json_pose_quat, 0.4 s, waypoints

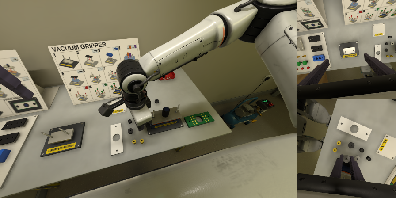R 330 -25 884, 1 0 -100, 97 23 1, 23. L 401 331 1083, 0 0 -100, 0 -100 0, 128. Base. Head -14 51. Camera 144 -19 1286, 61 -15 -78, -24 -97 0
{"right": {"position": [0.330, -0.025, 0.884], "rotation": [0.001, 0.622, 0.783, 0.004], "gripper": 0.023}, "left": {"position": [0.401, 0.331, 1.083], "rotation": [0.000, 1.000, 0.000, 0.000], "gripper": 0.128}, "base": [0.000, 0.000, 0.000], "head": [-0.247, 0.890]}

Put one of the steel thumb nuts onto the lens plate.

{"right": {"position": [0.333, -0.053, 0.972], "rotation": [0.000, 0.219, 0.976, -0.002], "gripper": 0.000}, "head": [-0.247, 0.887]}
